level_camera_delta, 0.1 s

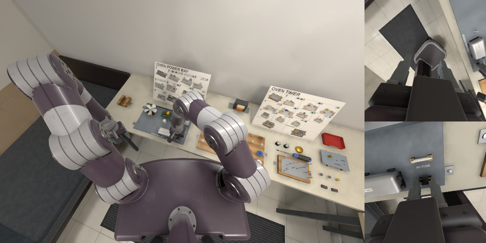R -33 866 364, -1 100 0, 95 1 -32, 25. L -342 701 289, -1 100 0, 88 1 48, 62. Base. Camera 908, 0 87 49, 100 1 0

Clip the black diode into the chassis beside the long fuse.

R500503500500500500476 L500500500
